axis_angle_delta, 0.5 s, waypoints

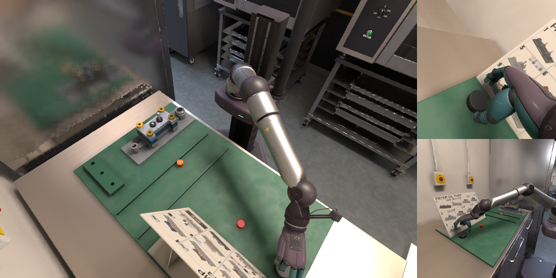R 602 576 62, 18 10 -98, 85 48 21, 71, tips 15 4 124, 24 90 126, 6 90 126, -10 40 66, -22 39 59. Base. Camera 849 449 817, -47 -38 -79, -65 76 2

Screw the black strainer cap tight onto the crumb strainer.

position: 0.4 -0.3 -2.4; gripper: 6.1; thumb: 0.0 0.5 0.0; index: 0.0 -0.4 0.0; middle: 0.0 -0.5 0.0; ring: 0.0 0.0 0.0; little: 0.0 0.0 0.0
